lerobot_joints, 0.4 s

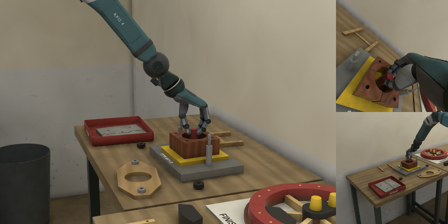R joints 28 69 72 1 -1, 683 -313 956, 1 -1 -100, 89 -46 1, 15, tips 15 32 124, 24 64 125, 7 61 125. Torso joints 848. Base. Camera -231 -1350 1361, 60 76 -24, 79 -62 0
{"j1.pos": 27.9, "j2.pos": 69.2, "j3.pos": 72.3, "j4.pos": 0.8, "j5.pos": -0.6, "grip.pos": 16, "thumb_x.pos": 15.2, "thumb_y.pos": 32.3, "thumb_z.pos": 124.1, "index_x.pos": 23.9, "index_y.pos": 63.6, "index_z.pos": 125.0, "middle_x.pos": 6.7, "middle_y.pos": 60.9, "middle_z.pos": 125.2, "t1.pos": 847.8, "forward.pos": 0.0, "left.pos": 0.0, "turn_left.pos": 0.0}

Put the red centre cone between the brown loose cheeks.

{"j1.pos": 27.9, "j2.pos": 71.3, "j3.pos": 70.9, "j4.pos": 0.1, "j5.pos": -0.6, "grip.pos": 0, "thumb_x.pos": 16.0, "thumb_y.pos": 43.1, "thumb_z.pos": 121.0, "index_x.pos": 22.7, "index_y.pos": 57.7, "index_z.pos": 123.2, "middle_x.pos": 6.6, "middle_y.pos": 55.7, "middle_z.pos": 123.1, "t1.pos": 847.9, "forward.pos": 0.0, "left.pos": 0.0, "turn_left.pos": 0.0}
